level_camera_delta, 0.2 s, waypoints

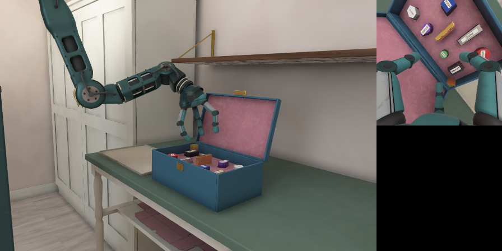R 49 187 962, 30 94 -15, -80 33 49, 92, tips 0 -54 152, 48 27 153, -47 27 152. Base. Camera 349, 0 17 99, 100 -2 0

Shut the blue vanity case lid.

R516450504502498502481t500510500i490494500m511494500 B500500500
